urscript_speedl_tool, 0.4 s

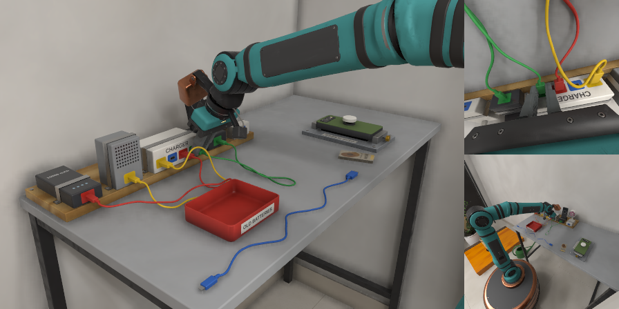R -78 378 941, -39 86 32, -64 0 -77, 16. Camera 431, 0 39 92, 100 0 0

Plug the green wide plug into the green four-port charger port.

speedl(in_tool([-0.001, -0.001, -0.002, 0.00, 0.01, -0.01]), a=5)
rq_move(255)
